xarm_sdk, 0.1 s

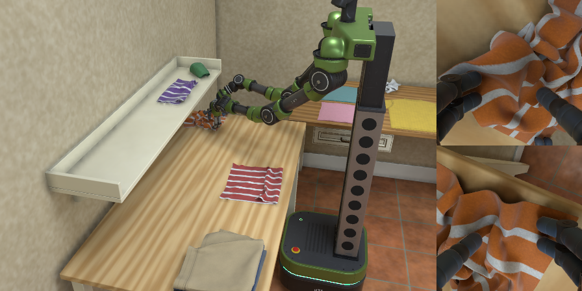R 728 -341 30, 29 14 -95, -86 -40 -32, 55, tips 0 -37 146, 12 35 147, -12 36 147. L 724 -201 35, 29 -29 -91, 65 -65 41, 55, tips 0 36 145, 12 -36 146, -12 -35 147. Base. Camera 60 1904 1182, 25 -82 -51, -96 -27 -2
right.set_servo_cartesian([727.7, -341.4, 30.3, -161.2, -0.1, -64.9])
right.set_gripper_position(370)
right.move_thumb(0.0, -36.6, 145.7)
right.move_index(11.5, 35.3, 146.5)
right.move_middle(-11.5, 35.6, 147.0)
left.set_servo_cartesian([723.8, -201.2, 34.8, 156.1, 0.0, 45.0])
left.set_gripper_position(369)
left.move_thumb(0.0, 36.3, 145.5)
left.move_index(11.5, -35.5, 146.4)
left.move_middle(-11.5, -35.3, 146.6)
base.move(0.0, 0.0, 0.0)

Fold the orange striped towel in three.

right.set_servo_cartesian([722.8, -331.9, 27.9, -161.2, -0.1, -64.9])
right.set_gripper_position(374)
right.move_thumb(0.0, -36.9, 145.7)
right.move_index(11.5, 35.9, 146.5)
right.move_middle(-11.5, 35.9, 147.0)
left.set_servo_cartesian([719.8, -192.7, 32.3, 156.6, -0.2, 45.5])
left.set_gripper_position(372)
left.move_thumb(0.0, 36.6, 145.5)
left.move_index(11.5, -35.9, 146.4)
left.move_middle(-11.5, -35.8, 146.6)
